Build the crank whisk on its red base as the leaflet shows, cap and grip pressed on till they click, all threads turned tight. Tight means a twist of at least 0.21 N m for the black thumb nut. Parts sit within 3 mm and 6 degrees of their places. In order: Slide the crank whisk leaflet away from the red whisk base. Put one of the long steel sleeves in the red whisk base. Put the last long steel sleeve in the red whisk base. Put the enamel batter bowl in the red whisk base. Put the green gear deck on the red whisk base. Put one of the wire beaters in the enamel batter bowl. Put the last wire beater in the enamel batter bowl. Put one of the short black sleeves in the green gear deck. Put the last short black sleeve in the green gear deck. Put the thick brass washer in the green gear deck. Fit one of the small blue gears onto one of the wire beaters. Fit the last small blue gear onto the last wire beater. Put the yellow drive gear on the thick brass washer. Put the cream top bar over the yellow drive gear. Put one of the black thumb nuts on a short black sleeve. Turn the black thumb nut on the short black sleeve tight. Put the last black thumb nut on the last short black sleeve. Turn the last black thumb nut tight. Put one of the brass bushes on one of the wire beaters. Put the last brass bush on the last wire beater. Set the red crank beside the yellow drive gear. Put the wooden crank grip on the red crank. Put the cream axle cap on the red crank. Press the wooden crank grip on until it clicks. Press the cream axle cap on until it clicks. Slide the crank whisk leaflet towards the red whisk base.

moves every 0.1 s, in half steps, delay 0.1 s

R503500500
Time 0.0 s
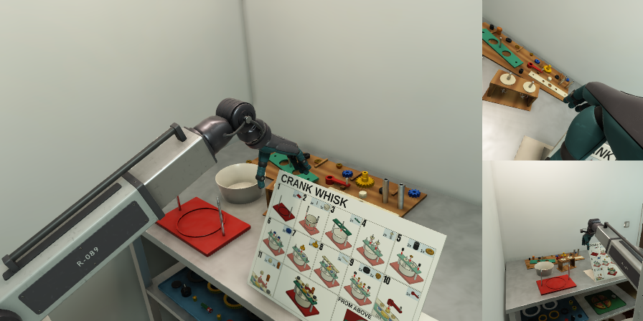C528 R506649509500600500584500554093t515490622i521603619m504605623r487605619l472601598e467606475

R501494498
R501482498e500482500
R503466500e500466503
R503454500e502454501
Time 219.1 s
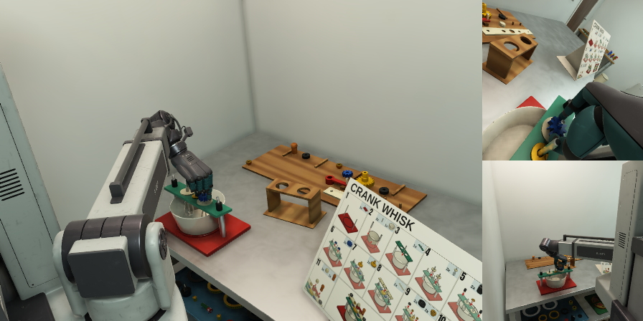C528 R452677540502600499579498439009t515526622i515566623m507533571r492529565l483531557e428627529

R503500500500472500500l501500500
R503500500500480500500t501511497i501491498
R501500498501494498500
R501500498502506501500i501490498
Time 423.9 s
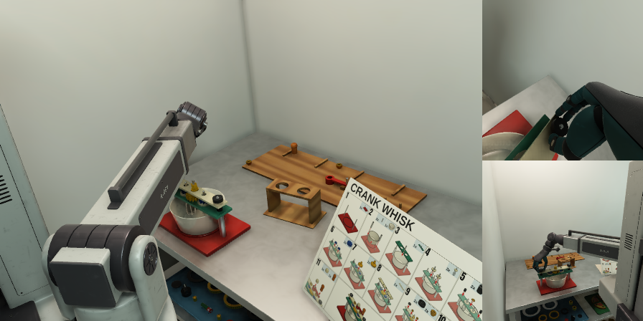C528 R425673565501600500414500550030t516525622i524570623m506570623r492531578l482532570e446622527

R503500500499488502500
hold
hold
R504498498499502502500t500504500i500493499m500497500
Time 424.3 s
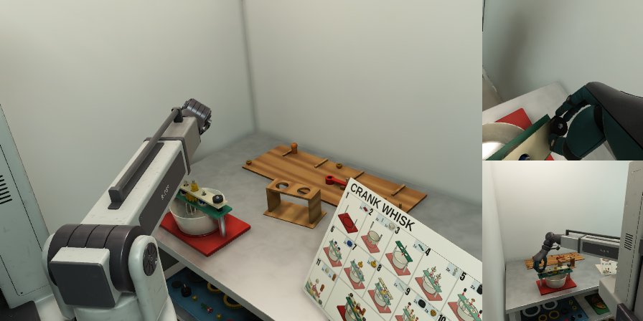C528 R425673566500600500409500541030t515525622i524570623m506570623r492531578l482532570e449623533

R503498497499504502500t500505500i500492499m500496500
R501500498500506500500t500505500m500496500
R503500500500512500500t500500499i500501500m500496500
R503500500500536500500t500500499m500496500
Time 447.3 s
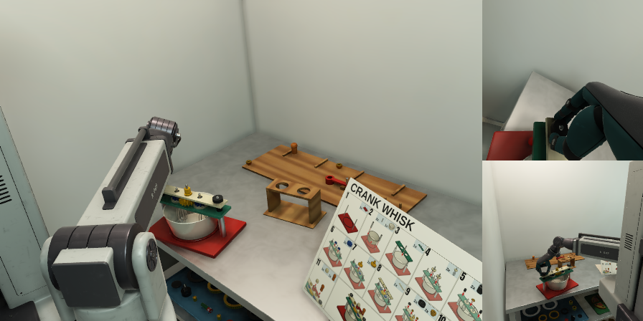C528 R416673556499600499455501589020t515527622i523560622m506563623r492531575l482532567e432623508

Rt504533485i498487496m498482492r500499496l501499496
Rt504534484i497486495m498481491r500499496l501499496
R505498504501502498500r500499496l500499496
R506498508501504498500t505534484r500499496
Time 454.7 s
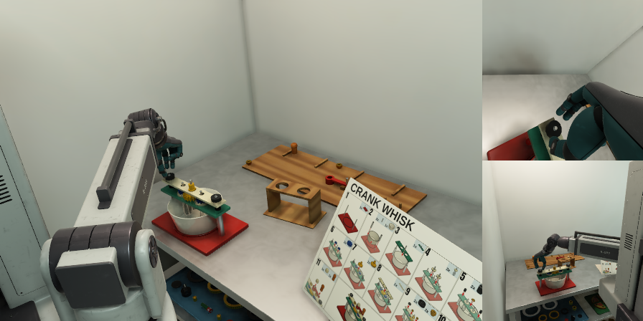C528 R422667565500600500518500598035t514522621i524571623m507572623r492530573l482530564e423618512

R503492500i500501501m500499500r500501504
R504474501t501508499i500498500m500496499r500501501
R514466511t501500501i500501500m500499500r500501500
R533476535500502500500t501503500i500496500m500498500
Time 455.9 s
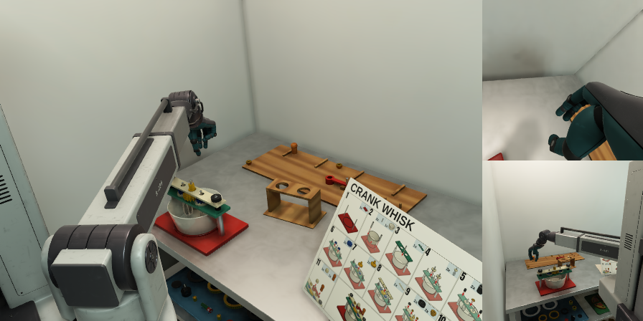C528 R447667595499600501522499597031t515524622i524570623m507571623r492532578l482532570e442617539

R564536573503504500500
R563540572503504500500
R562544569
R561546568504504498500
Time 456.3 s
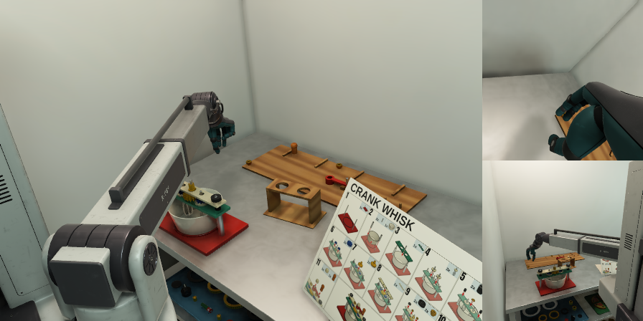C528 R461675611500600501525499597031t515524622i524570623m507571623r492532578l482532570e452624555

R561550568
R559552566503504500500
R556554561
R549546553501504498500
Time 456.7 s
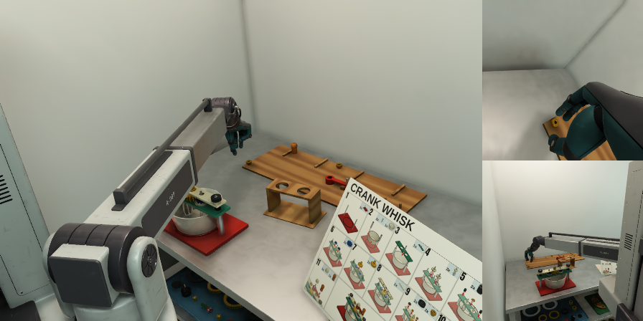C528 R473686626500600503527498596031t515524622i524570623m507571623r492532578l482532570e463633570

R538536542
R524524527503502500500
R514514514
hold
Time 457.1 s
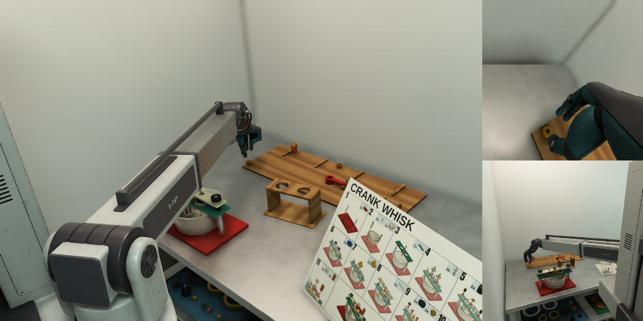C528 R480693634500600503529497596031t515524622i524570623m507571623r492532578l482532570e470641580

R503500500
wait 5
R500498500
hold
hold
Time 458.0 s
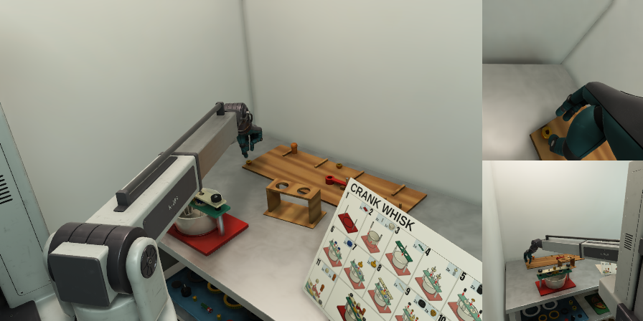C528 R480694634501600504529496596031t515524622i524570623m507571623r492532578l482532570e470642580

R501500498
hold
R501512498
R503524497
R503534497498500499500
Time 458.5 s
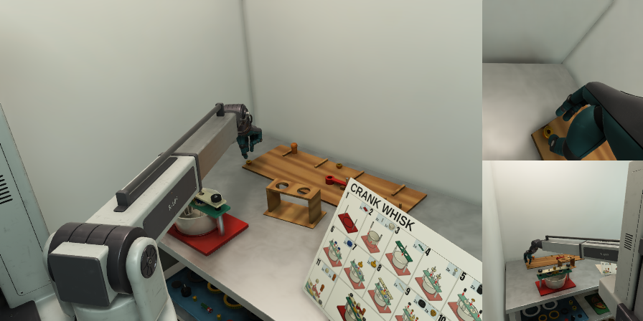C528 R480696634501600504529496596031t515524622i524570623m507571623r492532578l482532570e470642580

R501538498
R501532498
R501520498
R501508498
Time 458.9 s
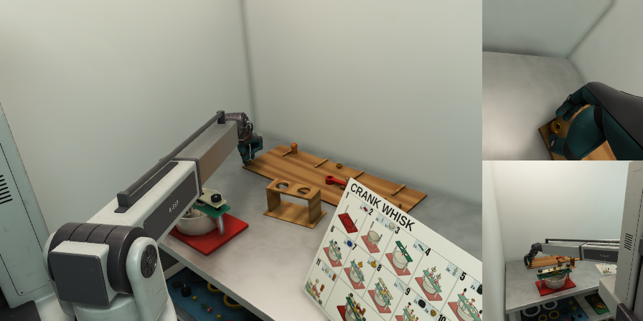C528 R480703634501600503529497596031t515524622i524570623m507571623r492532578l482532570e470649580

hold
hold
Rt500502500i500498500m500499500
Rt500505500i500494500m500496500
Rt500505500
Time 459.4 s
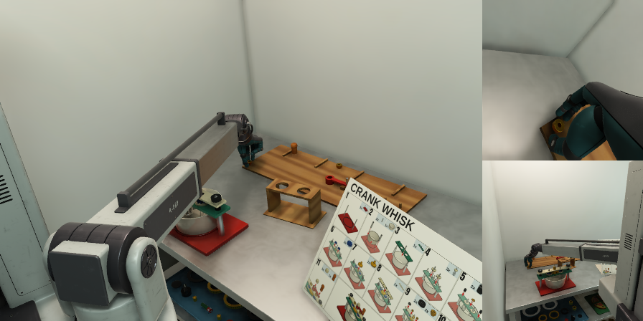C528 R480704634501600503529497596030t515525622i524570623m507570623r492532578l482532570e470650580

Rt500505500i500494500m500496501
Rt500505500i500494499m500496500
Rt500505500i500494499m500495500
Rt500505500m500494500
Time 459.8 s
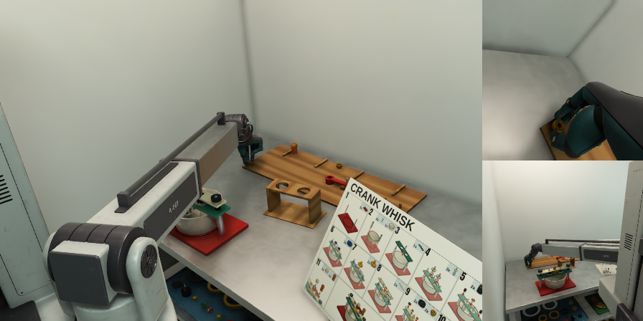C528 R480704634501600503529497596018t515531622i524562623m507565623r492532578l482532570e470650580

Rt500500499i500501500m500495500
Rt500499499m500495500
Rt501506498i499497499m500499499r500499499
Rt501513497i499494499m499497498r500499496l501500498
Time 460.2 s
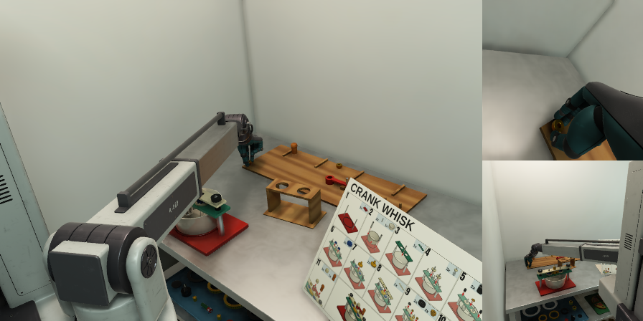C528 R480704634501600503529497596016t515530622i524562623m507560623r492532578l482532570e470650580

Rt501511497i499495499m499500499l501499496
Rt501510497i499494499m500497499r500499496l502499496
Ri499492498m500496498r500499496l502499496
Ri499493498r500499496l502500496
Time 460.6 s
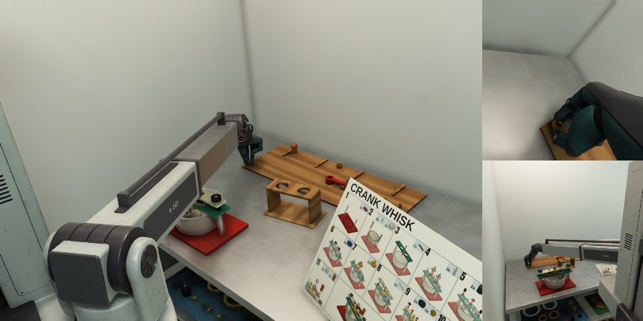C528 R480704634501600503529497596013t514533622i524562623m506561623r492531575l483531566e470650580

Rr500499496l501499496
Rm500497499r500499496l501499496
R503496500r500499496l500499497
R503480500
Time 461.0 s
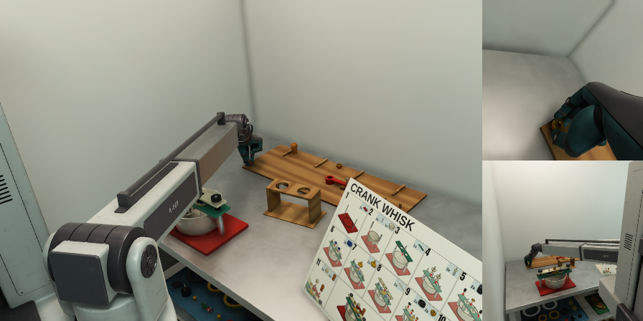C528 R480704634501600503529497596013t514533622i524562622m506560622r492529571l484530561e470650580

R501462498r500499496l500501498
R501460498
R501470498r500499496
R503482500t502510497r500500496l500501499
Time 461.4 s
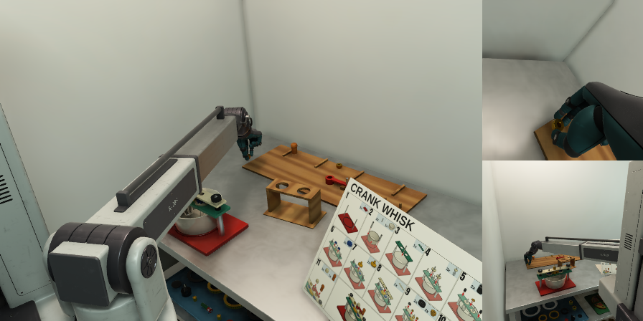C528 R480697634501600503529497596013t514533622i524562622m506560622r492528567l483530558e470645580

hold
hold
hold
B497498500
R501498498 B488492500
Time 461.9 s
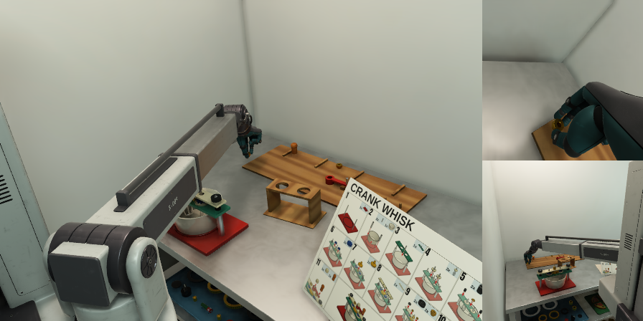C528 R480696634501600503529497596013t514533622i524562622m506560622r492529565l483531557e470643580

B475483500
B464476500
B459473500
B461475500
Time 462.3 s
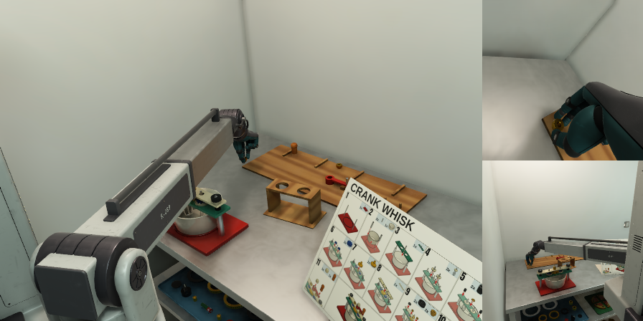C528 R476696624501600503529497596013t514533622i524562622m506560622r492529565l483531557e465642569

B469480500
B482488500
hold
hold
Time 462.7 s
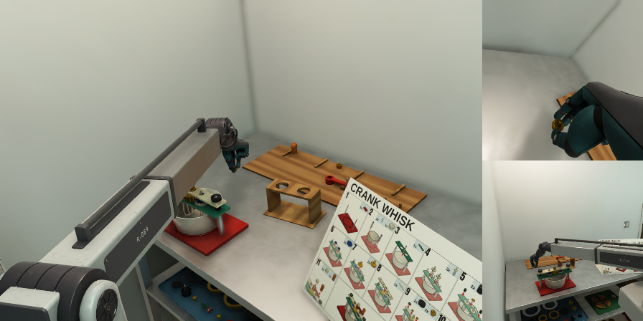C528 R469695609501600503529497596013t514533622i524562622m506560622r492529565l483531557e459643556

hold
hold
hold
hold
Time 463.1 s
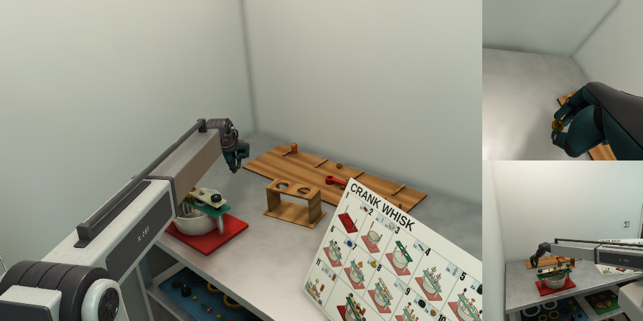C528 R469696609501600503529497596013t514533622i524562622m506560622r492529565l483531557e459643556

Rt503509497r499500498
hold
hold
R497490482500502500500
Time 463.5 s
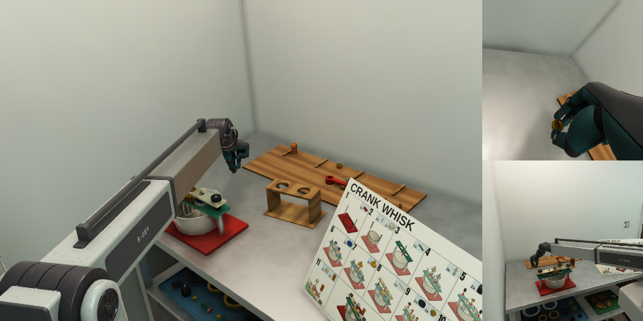C528 R469695609501600503529497596013t515533622i524562622m506560622r492528564l483531557e459643555

R492482462500506500500
R486470442500508500500
R483464426500510500500
R480460417500512500500
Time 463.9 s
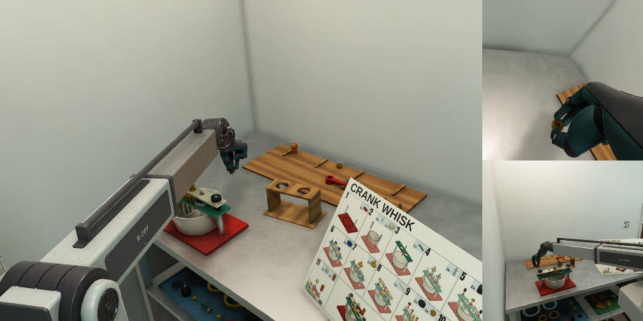C528 R467692602501600503532497595013t515533622i524562623m506560622r492528564l483531557e456640548

R480458414500512500500t501511497i498492498
R480456414499512502500t501512496i498491498
R478456413499514502500t502513496i498490498m500496499
R478456413500514500500m500496498
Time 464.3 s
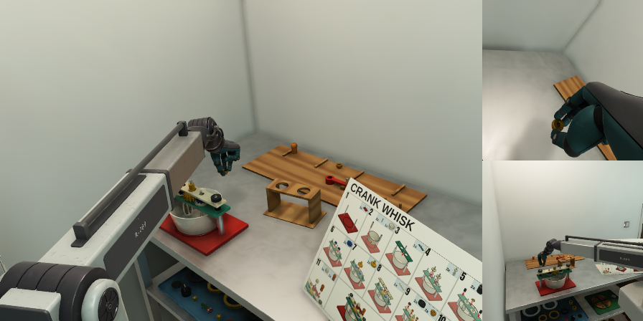C528 R463683584502600503540496592013t515533622i524562623m506560622r492528564l483531557e449632531

R480458411498512499500
R481458412497512500500i499491498
R480456414499512502500
R478456413499512502500
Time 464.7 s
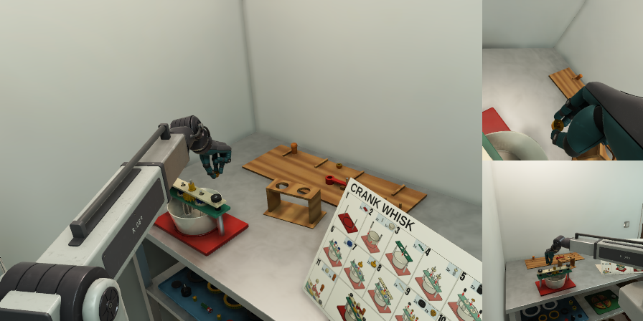C528 R458674565502600503549496587012t515533622i524561623m507559622r492528564l483531557e442624513

R480458414497512500500
R482464424497512500500
R485468436499510502500
R491478454500508500500t503514495l501500500
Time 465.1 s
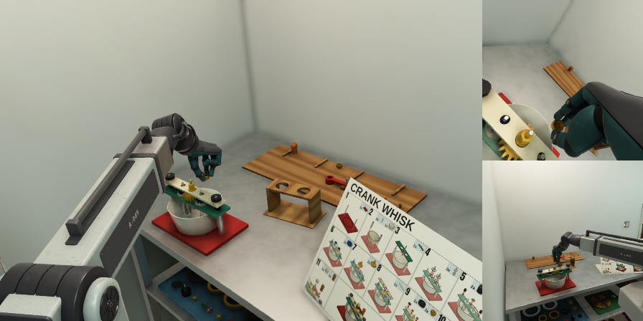C528 R453665548502600503556496583012t515533622i524561623m507559622r492528564l483531557e436617496

R496486473
R500494487
hold
hold
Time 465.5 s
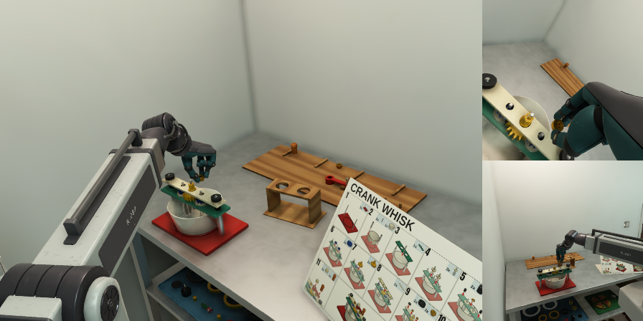C528 R451662541502600503559496580012t515533622i524561623m507559622r492528564l483531556e433615490

hold
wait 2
R501504498
R500508500m499498500
R500510500
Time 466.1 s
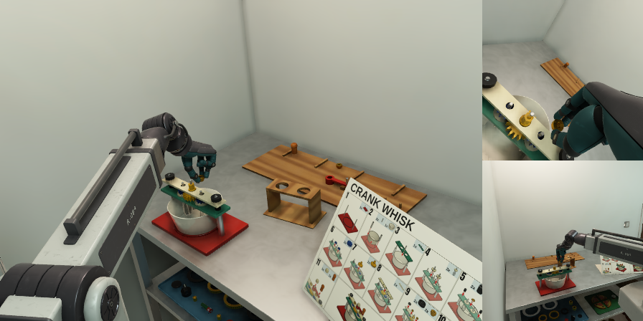C528 R451662541502600503559496580012t515533622i524561623m507559622r492528564l483531556e433615490

R501510498
R500510497
R500510497
R500510500
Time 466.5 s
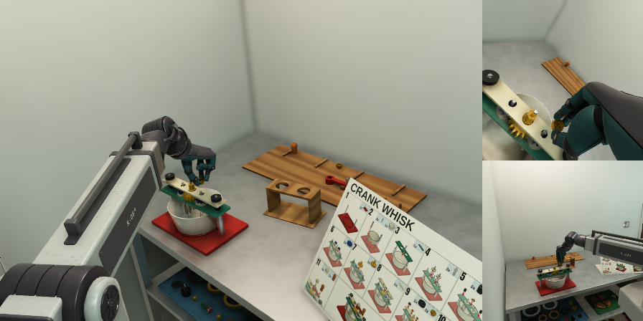C528 R451665541502600503559496580012t514533622i524561623m506560623r492528564l483531556e433617490

R500510500
R500510500
R501512498
R500512497
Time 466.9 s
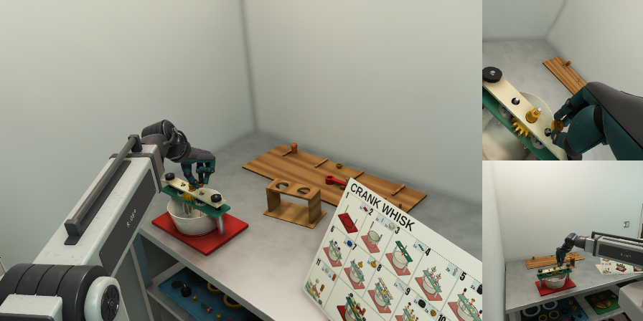C528 R450667541502600503559496581012t514533622i524561623m506560623r492528564l483531556e432619490

R501510498
R503508500
R503508500
R503508500
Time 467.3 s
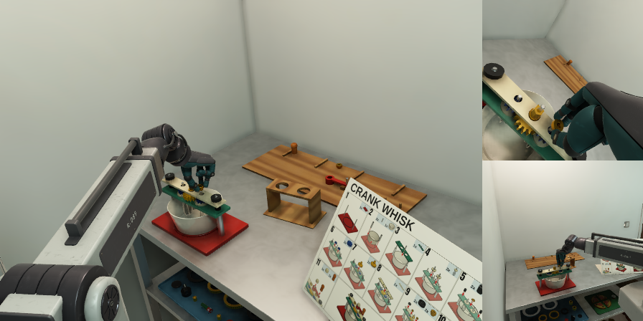C528 R450669540502600503559496580012t514533622i524561623m506560623r492528564l483531556e432621489

R503506500
R503504500
R503504500
R504504498
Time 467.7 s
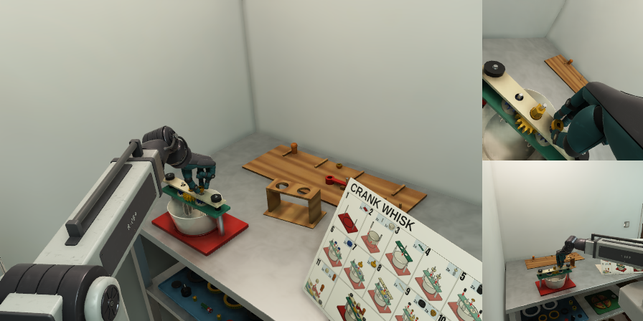C528 R450671540502600503559496580012t514533622i524561623m506560623r492528564l483531556e432622489

R504504498
R504504498
R504506498
R504506498
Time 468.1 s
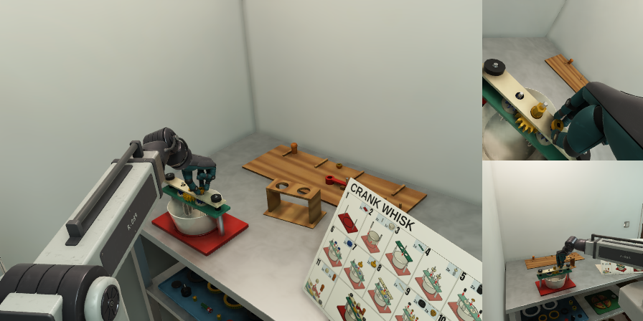C528 R450672540502600503559496581012t514533622i524561623m506560623r492528564l483531556e432623489

R503506500
R503504500
R503506500
R504508501
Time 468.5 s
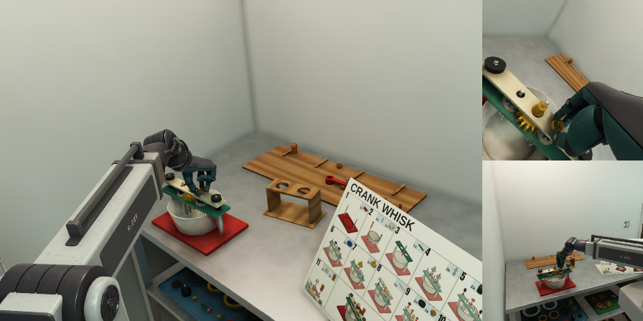C528 R450673540502600503559496581012t514533622i524561623m506559622r492528564l483531556e432624489

R503500500
hold
hold
hold
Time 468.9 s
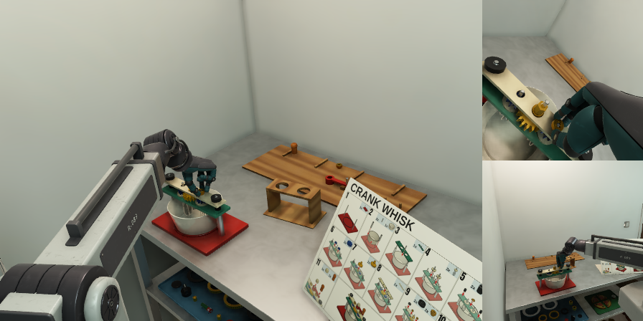C528 R450673540502600503559497581012t514533622i524561623m506560623r492528564l483531556e432624489

Ri498491497m501497498
hold
Rt502507498i499494499m500498499r500500499
Rt500501500i500499500m499500500r500500499l500500501
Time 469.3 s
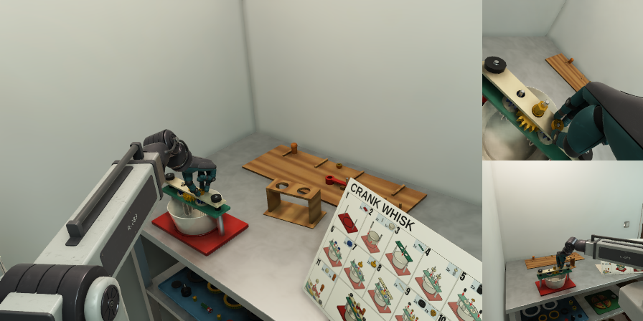C528 R450673540502600503559497581012t515533622i524561622m507560622r492528564l483531556e432624489

Rt500499500i500500501r499500500l499500500
Rt500499500m500501500r499500500l501500500
Rt500499500i500501500m500501500r499500500l501500500
Rt500499500m500502500r501500500l501500500
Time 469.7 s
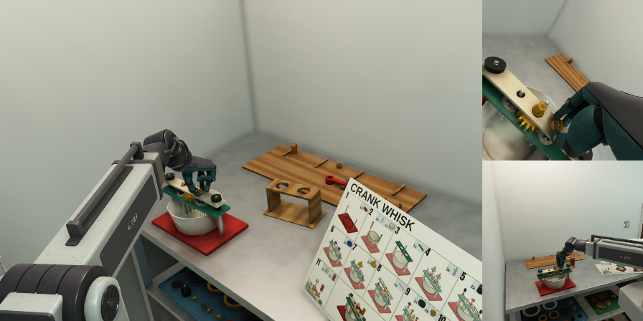C528 R450673540502600503559497581015t514532622i524562623m506560622r491528564l482531556e432624489

Rt500495499i500505500m500505500
Rt500492500i499508500m500507501r500500504l500500502
Rt501494500i499506500m500506500r499502509l500500509
Rt501498500l500501511
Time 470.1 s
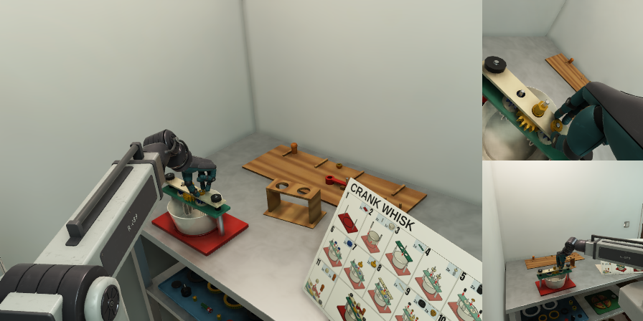C528 R450673540502600503559497581023t514528622i524566623m506565623r492528565l483531556e432624489

Rr500501504l500501508
Rt500501500i500499500r500501503l500501506
R503490500r500501503l500500504
R503472500r500501503l500500504
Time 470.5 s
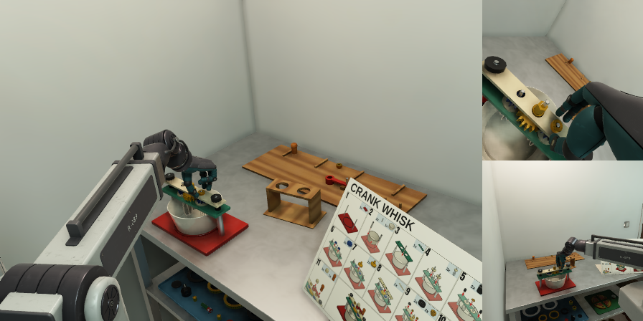C528 R450673540502600503559496581029t515525622i524570623m506568622r491530574l482532566e432624489

R504466498m501501500r500501502l500501502
Rl500501502
R503494500l500501502
hold
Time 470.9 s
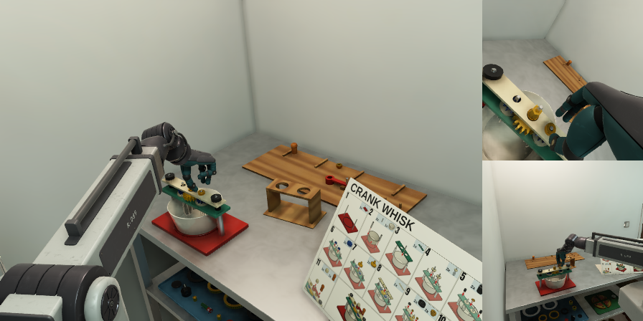C528 R450668540502600503559496581028t515526622i524569623m506569622r491532578l482532569e432620489

R503500500
hold
hold
R504502501
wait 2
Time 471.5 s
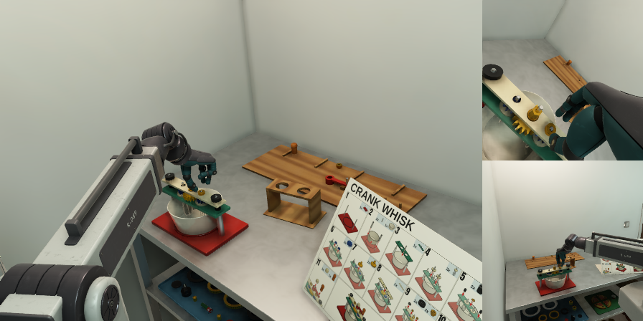C528 R450668540502600503559496581028t515526622i524569623m507569622r491532578l482532570e432620489

R504498498
hold
hold
R503488500
R503476500
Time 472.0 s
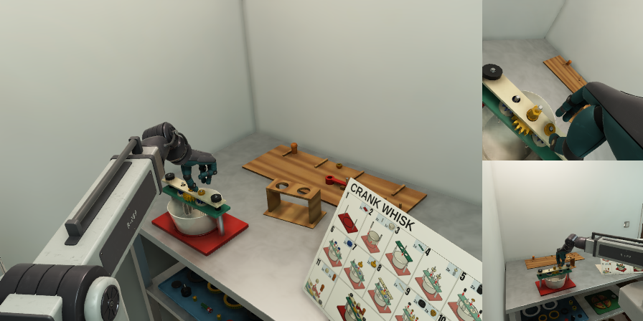C528 R450668540502600503559496581028t515526622i524569623m507569622r491532578l482532570e432620489

R503464500
R503458500
R503466500
R503478500
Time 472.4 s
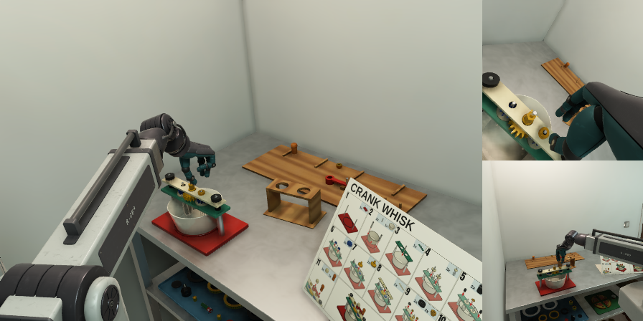C528 R450661540502600503559496580028t515526622i524569623m507569622r491532578l482532570e432614489

R503488500
hold
hold
hold
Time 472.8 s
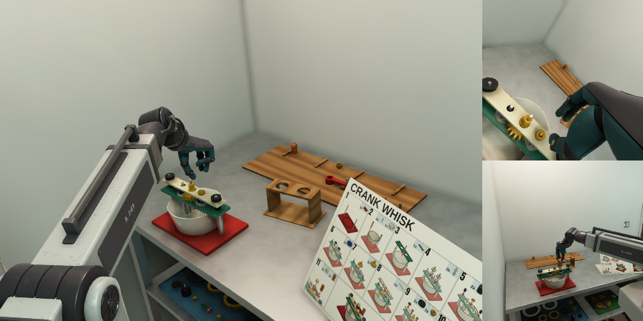C528 R450658540502600503559496581028t515526622i524569623m507569622r491532578l482532570e432612489

B501502500
B504511500
B509523500
B513536500
B517545500
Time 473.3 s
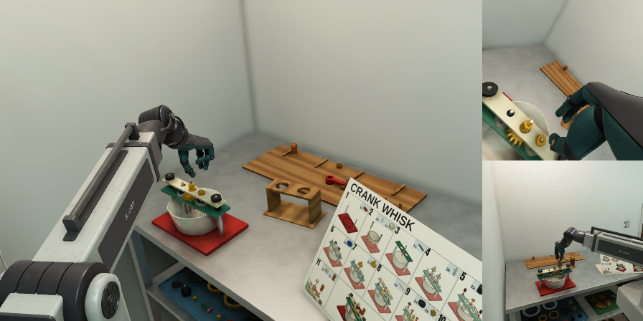C528 R449658544502600503559496580028t515526622i524569623m507569622r491532578l482532570e431612494

R500502503 B520553500
B522557501
B522559501
B521557500
